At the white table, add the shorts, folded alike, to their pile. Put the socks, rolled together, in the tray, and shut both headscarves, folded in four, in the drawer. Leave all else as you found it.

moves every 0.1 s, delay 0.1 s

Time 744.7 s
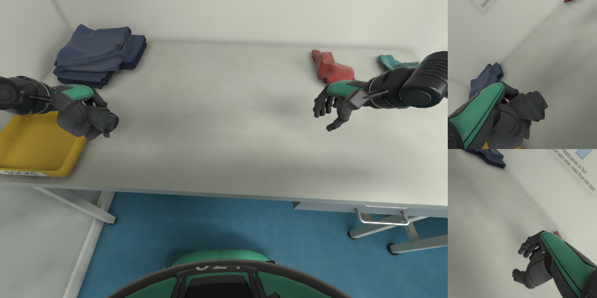C557 R567597336500600500469500595033t515523624i521570626m504571625r487571622l472573609e629534249 L421601336500600500479500402021t515472624i521436625m504435625r487441622l472439609e394581236 E497552

B509562510
B508556509
B508551508
B507544507
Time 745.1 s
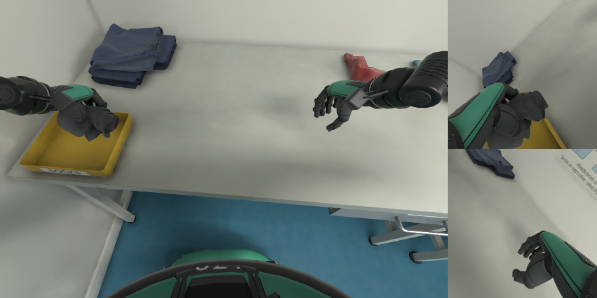C557 R567597336501600500469500595033t515523624i521570626m504571625r487571622l472573609e629534249 L422601336500600500479500402021t515472624i521436625m504435625r487441622l472439609e395581236 E497552

B506537506
B504529505
B503522504
B502513502
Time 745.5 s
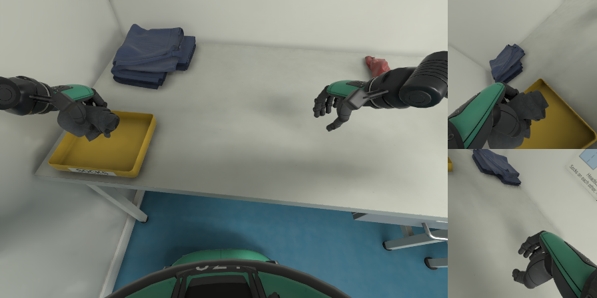C557 R567597336501600500469500595033t515523624i521570626m504571625r487571622l472573609e629534249 L422601336500600500479500402021t515472624i521436625m504435625r487441622l472439609e395581236 E497552

hold
hold
hold
hold
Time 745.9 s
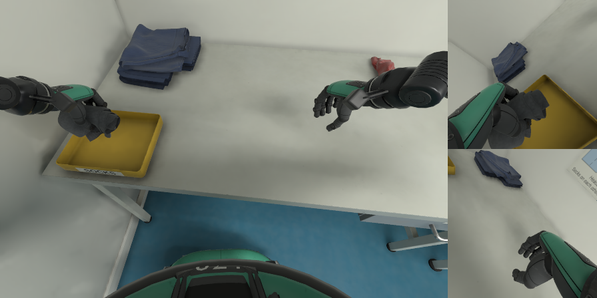C557 R567597336500600500469500595033t515523624i521570626m504571625r487571622l472573609e629534249 L421601336500600500479500402021t515472624i521436625m504435625r487441622l472439609e394581237 E497552

hold
hold
hold
E502500
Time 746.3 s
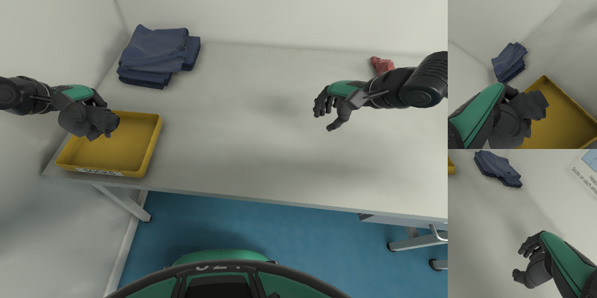C557 R567597336500600500469500595033t515523624i521570626m504571625r487571622l472573609e629534249 L421601336500600500479500402021t515472624i521436625m504435625r487441622l472439609e394581237 E497552

E517500
E543500
E572500
E586500
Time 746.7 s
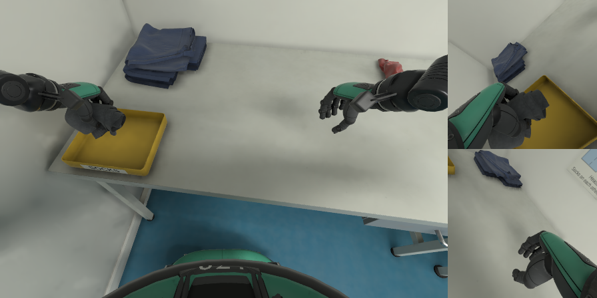C557 R572597333500600500474500597033t515523624i521570626m504571625r487571622l472573609e629534242 L427601340500600500474500403021t515472624i521436625m504435625r487441622l472439609e394581242 E500552

E579500
hold
hold
hold
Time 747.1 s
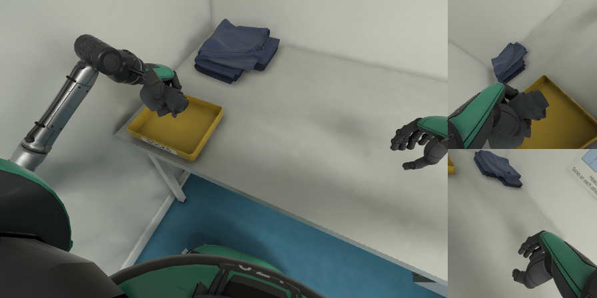C557 R600597306500600500506500600033t515523624i521570626m504571625r487571622l472573609e626534202 L464601358500600500445500416021t515472624i521436625m504435625r487441622l472439609e402581275 E518552

hold
hold
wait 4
L499503499
L499507499
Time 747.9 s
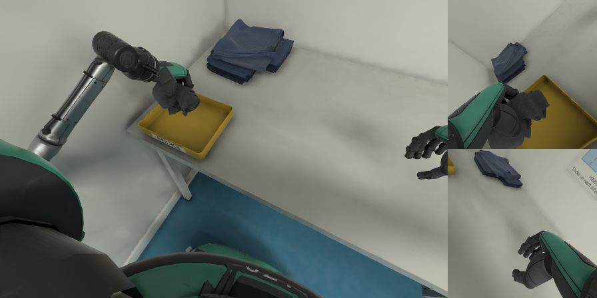C557 R602597303500600500509500600033t515523624i521570626m504571625r487571622l472573609e625534198 L468601359500600500443500418021t515472624i521436625m504435625r487441622l472439609e404581278 E520552

L498512498500499500500
L497516497500498500500
L497517497
L497517497500498500500
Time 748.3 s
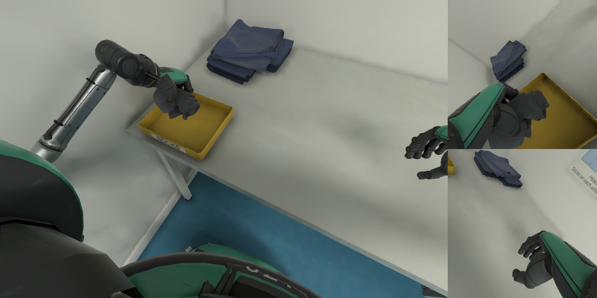C557 R602597303500600500509500600033t515523624i521570626m504571625r487571622l472573609e625534198 L467605358500600500444500417021t515472624i521436625m504435625r487441622l472439609e404582276 E520552

L497517498
L497518498
L499517499500499500500
L500517500
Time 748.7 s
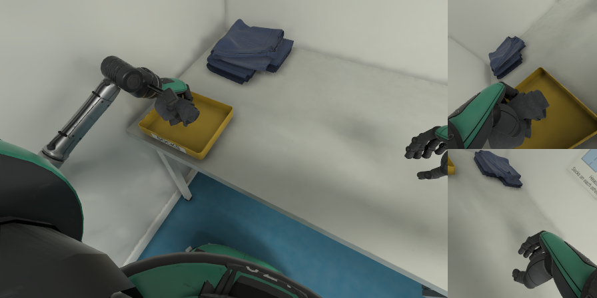C557 R602597303500600500509500600033t515523624i521570626m504571625r487571622l472573609e625534198 L466612357500600500445500416021t515472624i521436625m504435625r487441622l472439609e403583272 E520552

L501517503
L502516505
L504515508
L505514509
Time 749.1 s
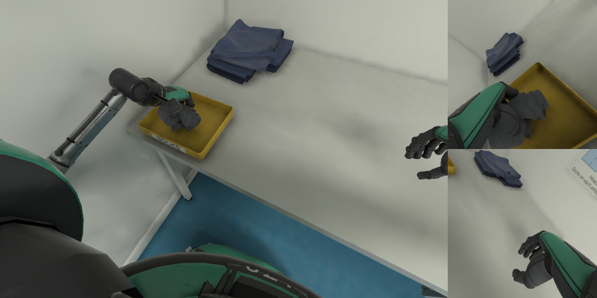C557 R602597303500600500509500600033t515523624i521570626m504571625r487571622l472573609e625534198 L466619358500600500446500416021t515472624i521436625m504435625r487441622l472439609e405585271 E520552

L506513510
L506512510
L505509509
L504507507
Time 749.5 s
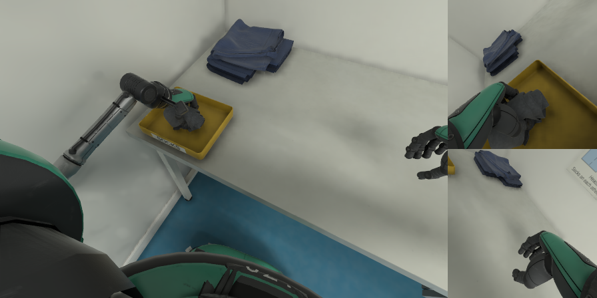C557 R602597303500600500509500600033t515523624i521570626m504571625r487571622l472573609e625534198 L468625362500600500446500416021t515472624i521436625m504435625r487441622l472439609e408587273 E520552

hold
hold
L500500500
hold
hold
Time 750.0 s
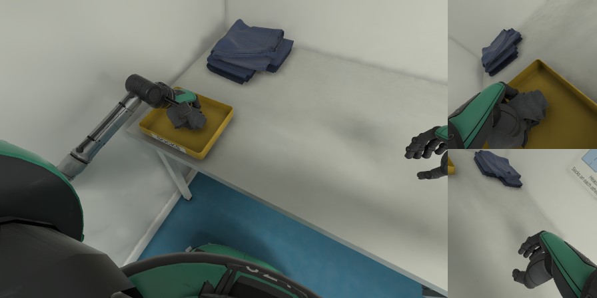C557 R602597303500600500509500600033t515523624i521570626m504571625r487571622l472573609e625534198 L469627364500600500446500416021t515472624i521436625m504435625r487441622l472439609e410587275 E520552

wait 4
Lt500501500i500498500m500498501r500497501l500497501
Lt500514502i500485502m500485502r500487502l499486502
Lt500528501i500471501m500472501r500467501l500476500
Lt500529499i500470499m500476500r500464499l500468495
Lt500524497m500483499l501480496
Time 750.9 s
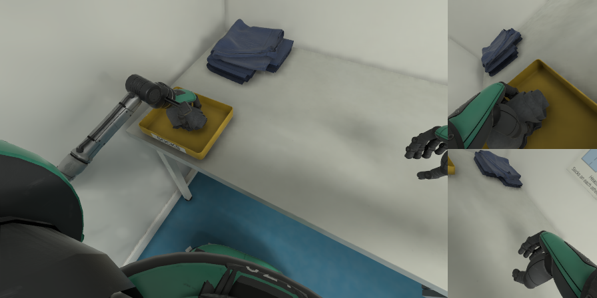C557 R602597303500600500509500600033t515523624i521570626m504571625r487571622l472573609e625534198 L469627364500600500446500416049t515485626i521421627m504421627r487427624l471426611e410587274 E520552

Lt500517497m500491499l501489497
Lt500506499l501496499
Lt500498500l500496498
Lt500495501
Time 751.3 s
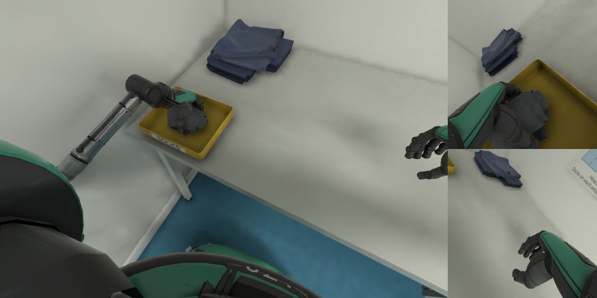C557 R602597303500600500509500600033t515523624i521570626m504571625r487571622l472573609e625534198 L469627364500600500446500416093t515510623i521402625m504403626r487401622l472404606e410587274 E520552

Lm500499500
hold
Lt500499500
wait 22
L500493499
L500487499
L500479500
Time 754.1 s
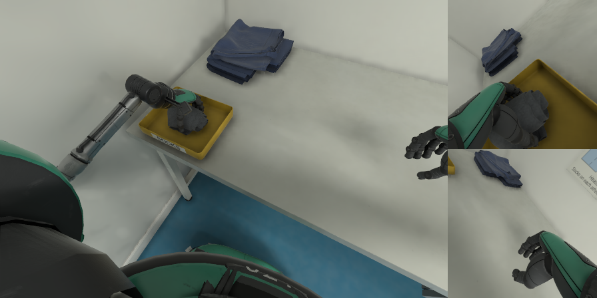C557 R602597303500600500509500600033t515523624i521570626m504571625r487571622l472573609e625534198 L469626364500600500446500416088t515505624i521402625m504402626r487401622l473404606e410587274 E520552

L500474500
L500470500
L500471499
L505473496
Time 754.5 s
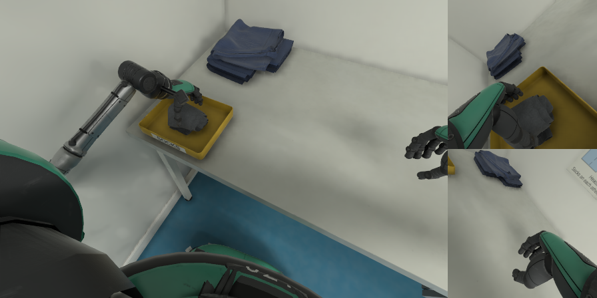C557 R602597303500600500509500600033t515523624i521570626m504571625r487571622l472573609e625534198 L469617364500600500446500416088t515505624i521402625m504402626r487401622l473404606e408585277 E520552

L510476491
L513478488
L514479487
L515479486
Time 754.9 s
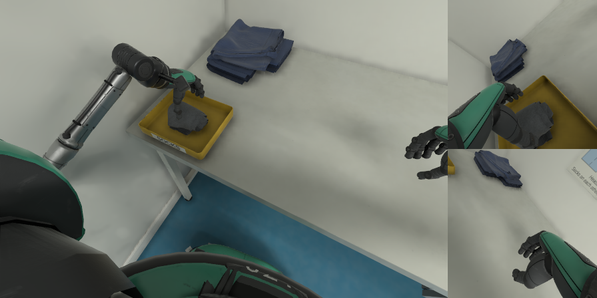C557 R602597303500600500509500600033t515523624i521570626m504571625r487571622l472573609e625534198 L473607361500600500446500416088t515505624i521402625m504402626r487401622l473404606e408584279 E520552

L516480486
L520484487500498499500
L523489488500496499500
L526492489500495500500
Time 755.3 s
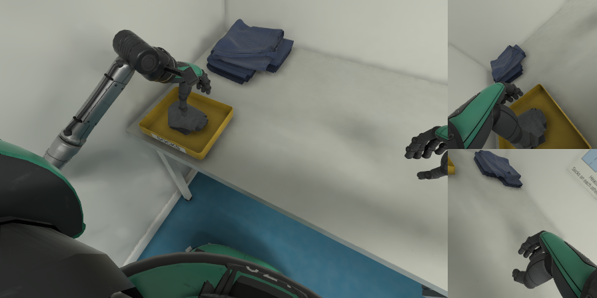C557 R602597303500600500509500600033t515523624i521570626m504571625r487571622l472573609e625534198 L479599356500600500447500415088t515505624i521402625m504402626r487401622l473404606e410584282 E520552

L526493490500495500500
L527493489500494500500
L527494489500494500500
L527494489500494500500
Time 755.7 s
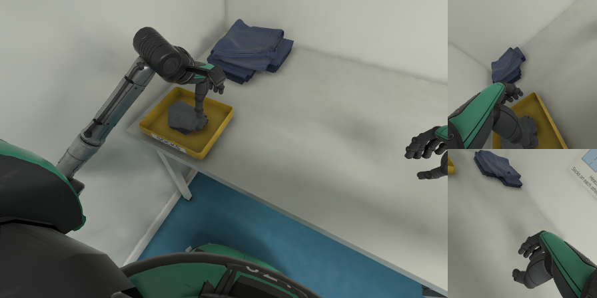C557 R602597303500600500509500600033t515523624i521570626m504571625r487571622l472573609e625534198 L490596351500600500453500412088t515505624i521402625m504402626r487401622l473404606e417586285 E520552

L526494490500495500500
L521495491500496500500
L515496493500497500500
L508498496
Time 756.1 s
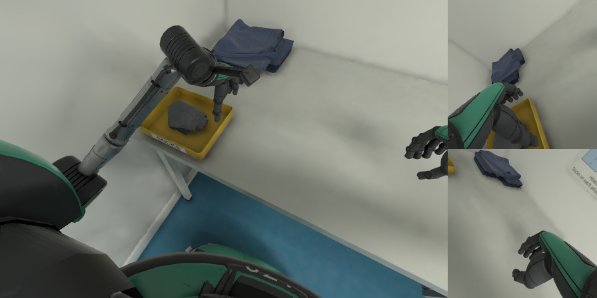C557 R602597303500600500509500600033t515523624i521570626m504571625r487571622l472573609e625534198 L500594347500600500460500408088t515505624i521402625m504402626r487401622l473404606e426588289 E520552

hold
L500500500
hold
hold
B500498500
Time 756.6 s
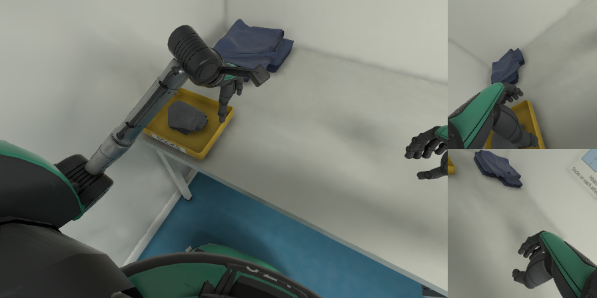C557 R602597303500600500509500600033t515523624i521570626m504571625r487571622l472573609e625534198 L502594346500600500461500408088t515505624i521402625m504402626r487401622l473404606e428589290 E520552

B500495499
B500490499
B499484498
B499478497
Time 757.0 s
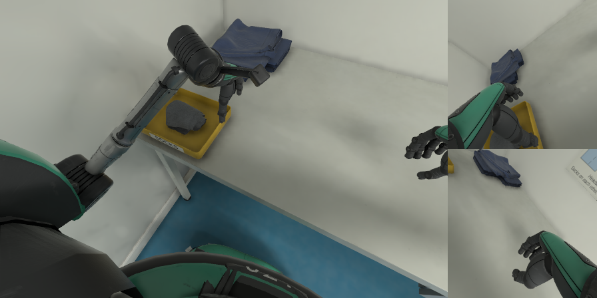C557 R602597303501600500509500600033t515523624i521570626m504571625r487571622l472573609e625534198 L502594346500600500461500408088t515505624i521402625m504402626r487401622l473404606e428589290 E520552

B499472496
B499468496
B499463495
B499458494
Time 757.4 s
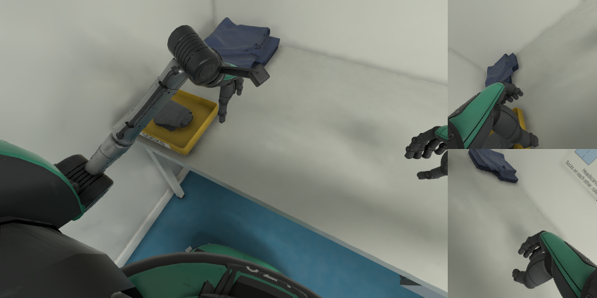C557 R602597303500600500509500600033t515523624i521570626m504571625r487571622l472573609e623534199 L502594346500600500461500408088t515505624i521402625m504402626r487401622l473404606e426589290 E520552

B499453494
B498450494
B498447493
B498443492
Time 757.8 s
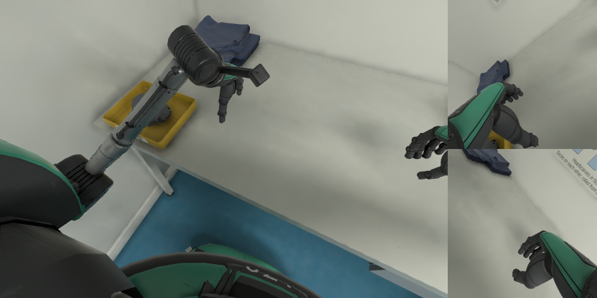C557 R602597303500600500509500600033t515523624i521570626m504571625r487571622l472573609e622534199 L502594346500600500461500408088t515505624i521402625m504402626r487401622l473404606e425589290 E520552

B498440492
B497438492
B497437492
B498436492
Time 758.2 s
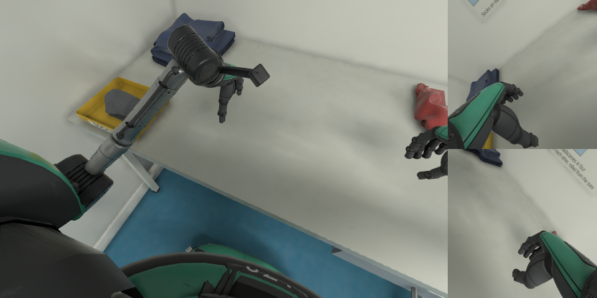C557 R602597303500600500509500600033t515523624i521570626m504571625r487571622l472573609e622534200 L502594346500600500461500408088t515505624i521402625m504402626r487401622l473404606e425589290 E520552

B498435492
B498435491
B497435491
B498436491
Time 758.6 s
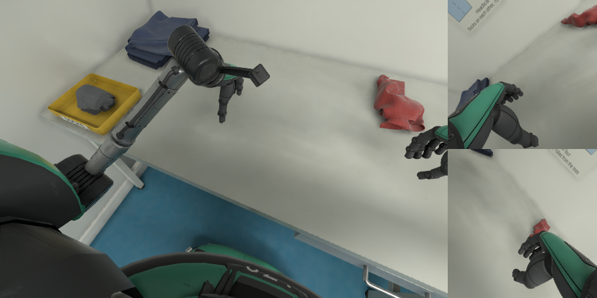C557 R602597303500600500509500600033t515523624i521570626m504571625r487571622l472573609e622534200 L502594346500600500461500408088t515505624i521402625m504402626r487401622l473404606e425589290 E520552

B498437492
B498439492
B497441493
B498444493
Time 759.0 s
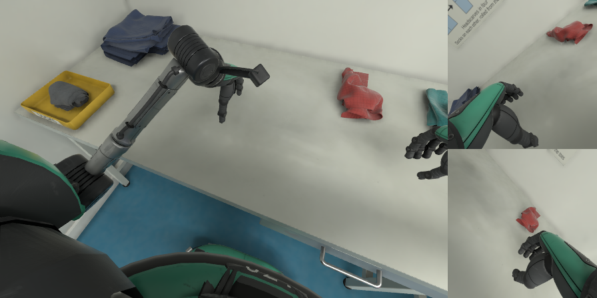C557 R602597303500600500509500600033t515523624i521570626m504571625r487571622l472573609e622534200 L502594346500600500461500408088t515505624i521402625m504402626r487401622l473404606e425589291 E520552

B498448493
B498452493
B498456494
B499460495
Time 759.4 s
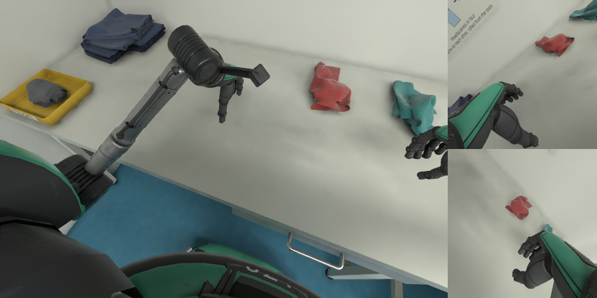C557 R602597303500600500509500600033t515523624i521570626m504571625r487571622l472573609e622534199 L502594346500600500461500408088t515505624i521402625m504402626r487401622l473404606e425589290 E520552

B499465495
B499469496
B499475497
B500480498
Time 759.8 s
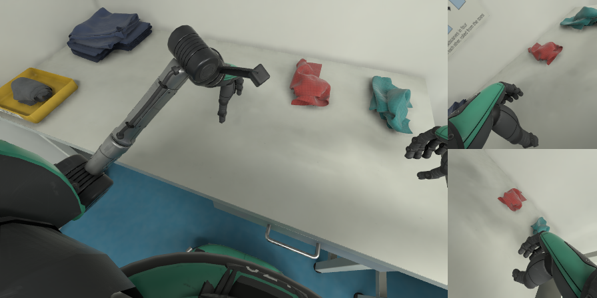C557 R602597303500600500509500600033t515523624i521570626m504571625r487571622l472573609e623534199 L502594346500600500461500408088t515505624i521402625m504402626r487401622l473404606e426589290 E520552

B500486498
B500492499
hold
hold
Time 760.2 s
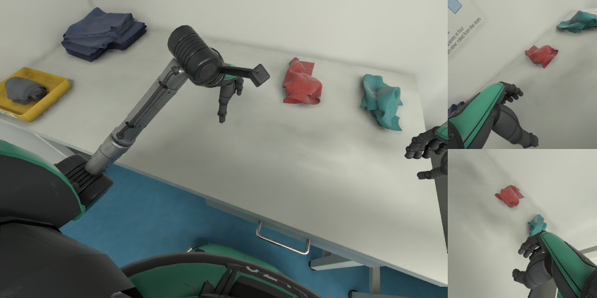C557 R602597303500600500509500600033t515523624i521570626m504571625r487571622l472573609e624534198 L502594346500600500461500408088t515505624i521402625m504402626r487401622l473404606e427589290 E520552

hold
E486496
E460488
E433480
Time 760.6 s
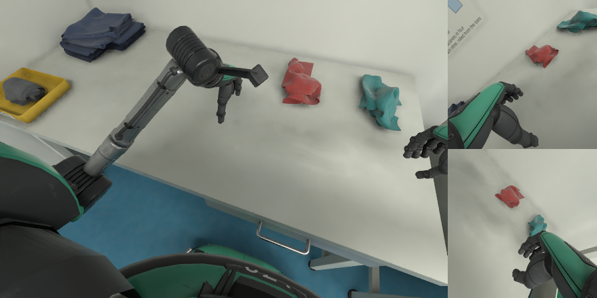C556 R601597305500600500507500600033t515523624i521570626m504571625r487571622l472573609e626534200 L500594346500600500463500407088t515505624i521402625m504402626r487401622l473404606e427589288 E519551

E421477
E432481
hold
hold
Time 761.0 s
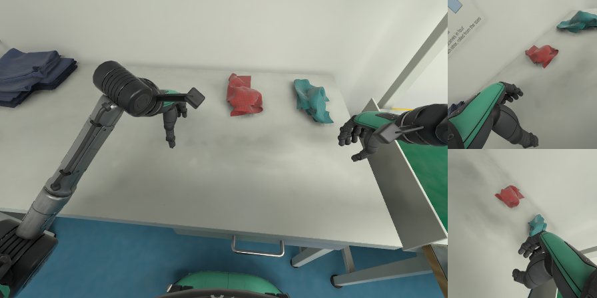C552 R576598328500600500478500598033t515523624i521570626m504571625r487571622l472573609e629535236 L468595340500600500491500400088t515505624i521402625m504402626r487401622l473404606e414590264 E502547

hold
hold
hold
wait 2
L505502507501501500500t500494500i500507500m500505500r500505500l500506502
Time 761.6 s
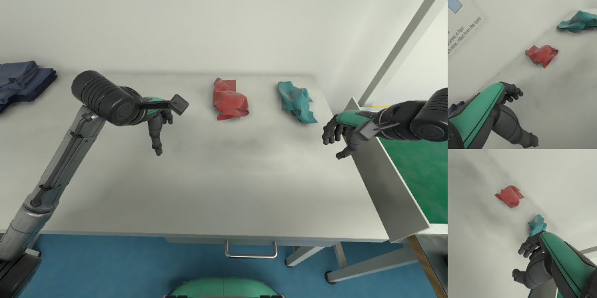C551 R572598331500600500474500597033t515523624i521570626m504571625r487571622l472573609e629536241 L463595338500600500495500400088t515505624i521402625m504402626r487401622l473404606e413590260 E500546

L510506516501503500500t500488500i500512500m500511500r500510500l500511503
L517510526502504501500t500488500i500513500m500512500r500511500l500512502
L520513533503505501500t500488500i500513500m500512500r500511500l499509500
L523514537504506500500t500489500i500506500m500512500r500511500
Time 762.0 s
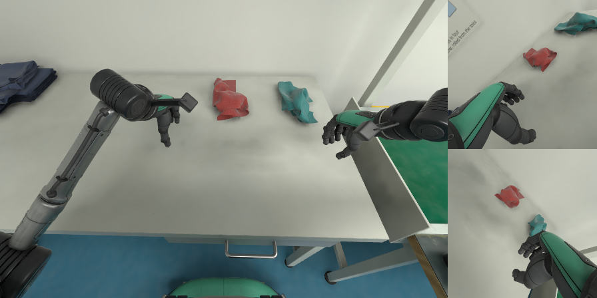C551 R572598331500600500474500597033t515523624i521570626m504571625r487571622l472573609e629536241 L467598345499600502491502400064t515493624i521415625m504413626r487412622l473417611e416590263 E500546

L523514538504506500500t500496500i500505500m500505500r500510500l499501499
L524514538505506500500t500497500i500504500m500505500r500505500l500500499
L524514538505506500500t500501500i500501500m500501500r500502500
L524514537504506500500t500492499i500504500m500504499
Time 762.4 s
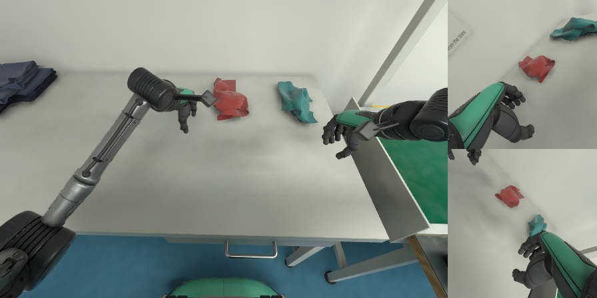C551 R572598331500600500474500597033t515523624i521570626m504571625r487571622l472573609e629536241 L477604361499600507483507402049t515486624i521422625m504421626r487422622l472420609e423589270 E500546

L524514537504506501500t500499500i500501500m500501500
L524514538505506501500t500495500i500503500m500502500l500500501
L524515538505507500500t500501500i499500500m500499500
L524514538505507500500e517481523
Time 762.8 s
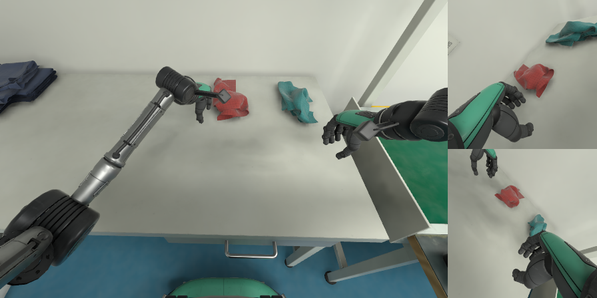C551 R572598331500600500474500597033t515523624i521570626m504571625r487571622l472573609e629536241 L486610376499599512474511404043t515482624i521424625m504424625r487422622l472420609e432585278 E500546

L523514536504506500500i500499500m500499500e517478524
L518511531504504500500
L514509522503503500500
L507504512502502500500
